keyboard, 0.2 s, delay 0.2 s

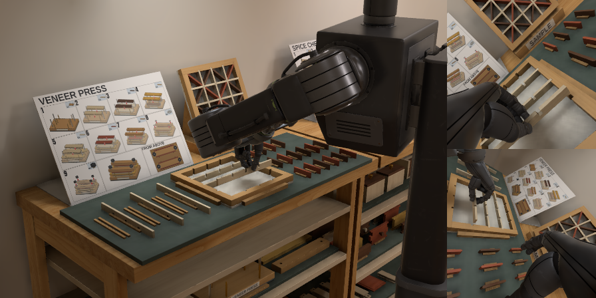R 239 542 1757, 0 100 0, -100 0 2, 81, tips 13 -11 103, 20 89 104, 5 90 105, -9 33 56, -18 32 50. L 78 637 1572, 4 100 -3, 67 -4 -74, 2, tips 12 -33 105, 17 -47 105, 3 -47 104, -8 -34 56, -18 -33 50. Base. Camera 705, 0 35 94, 100 0 0

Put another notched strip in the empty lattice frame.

L> f3 x2
